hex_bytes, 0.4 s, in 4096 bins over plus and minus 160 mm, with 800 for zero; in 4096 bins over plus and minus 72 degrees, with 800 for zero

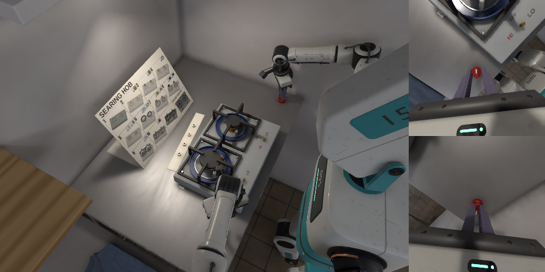R 363 1002 948, 24 97 5, -17 0 98, 11. L 54 952 345, -2 100 6, 94 0 35, 28. Base. Camera 1032, -1 81 58, 100 1 0

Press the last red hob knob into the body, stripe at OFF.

800800800800800800FFF7307BC8F68007B5885C86800800800
